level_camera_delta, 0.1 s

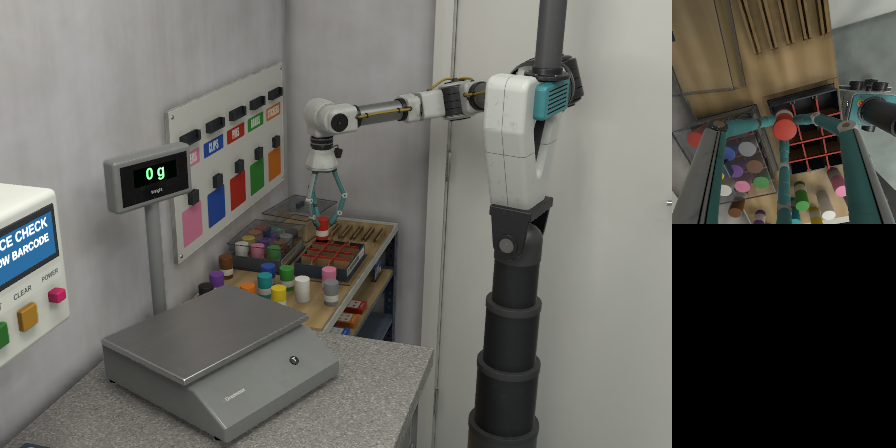R -35 767 2104, 0 100 0, 47 0 -88, 30, tips 0 -20 199, 19 11 199, -19 12 199. Base. Camera 878, 0 35 94, 100 0 0

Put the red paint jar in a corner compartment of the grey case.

R501523500499500500485t500509498i488491496m511494497 B500500500
